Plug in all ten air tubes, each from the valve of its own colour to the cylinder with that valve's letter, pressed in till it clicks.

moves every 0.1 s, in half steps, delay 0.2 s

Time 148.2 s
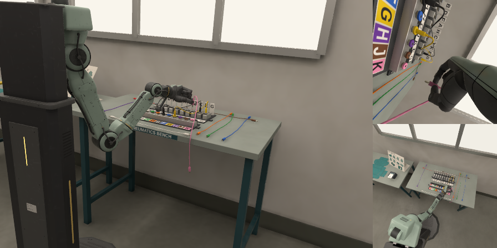C517 R518597655596527495506496600000t523543628i527566631m508554576r487552567e411628579

R500538507501512497500
R499526503t503516491
R498516501500502500500
R500508500t502513494i501487492
Rt502508496i500491495m500500499
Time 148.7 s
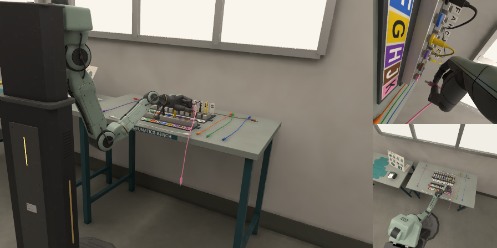C517 R518608658595525483519497598000t523543628i527566631m508554576r487552567e408628579

R500500500t500508497
R500500500
hold
hold
R500510500497502495500
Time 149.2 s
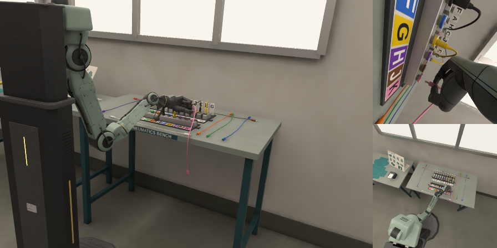C517 R518609658595525483519497598000t523542628i525566631m508554575r487552567e408628579

R499518503494502492500
R498518504497500495500
R499510503m500500501
R500508500
R500506500
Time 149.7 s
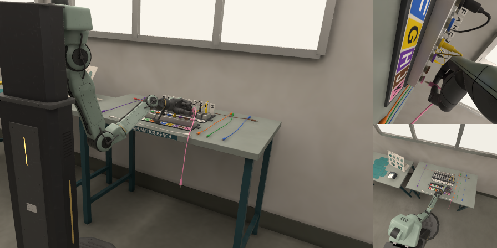C517 R518612658596521481519498598000t523542628i525566631m508554575r487552567e407629578

R500504500
hold
R500502500
Ri501491495
Rt501510495i502489494
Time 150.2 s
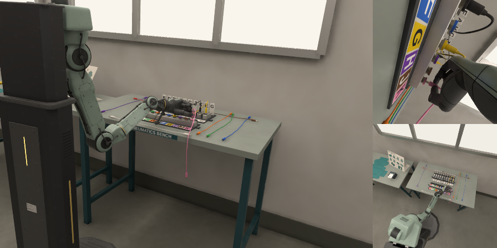C517 R518613658596521481519498598000t523542628i525566631m508554576r487552567e407629578

Rt501510496i502490495
Rt501509496i501491495
Rt501510495i501490494
Rt501511495i501488494
R500502500t501512494i502487493
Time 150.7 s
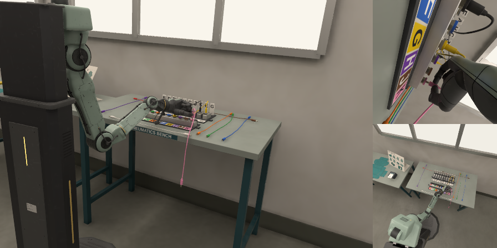C517 R518613658596521481519498598000t522543629i525567631m508554576r487552567e407629578

R500508500t502516492i503484490
R500510500t502515492i503484490
R500514500t503518491i504482489
R502516499t503520488i504479486
R501518497t504523487i504477484
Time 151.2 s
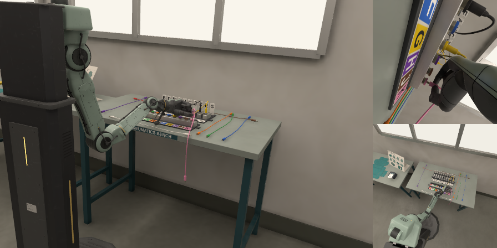C517 R518614659596520482519498598000t521543628i526567632m508554576r487552567e406629578

R502516499t505525485i505475482
Rt506528482i506473479
Ri506472479
R502514499
hold
